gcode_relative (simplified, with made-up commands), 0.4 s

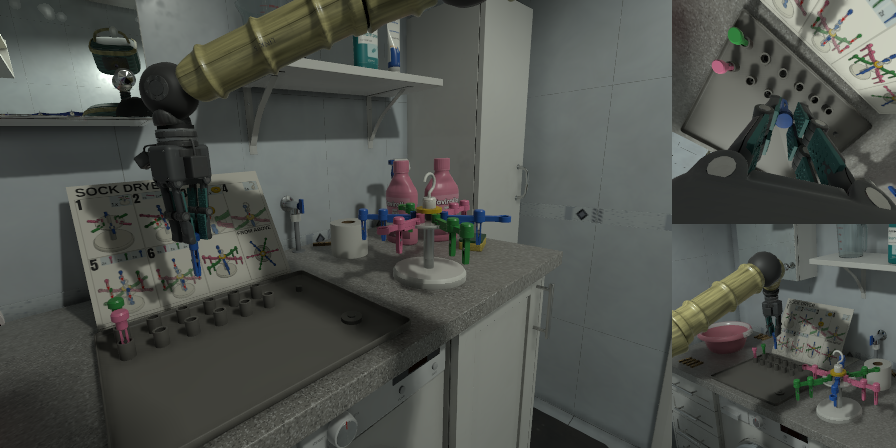R 918 24 184, 2 0 -100, 28 -96 1, 20. Base. Camera 326 224 307, 72 -66 -22, -69 -72 -5

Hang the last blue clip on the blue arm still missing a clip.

G91 G1 X-55.0 Y-93.8 Z29.0 A0.0 B-0.3 C18.3 S0.2
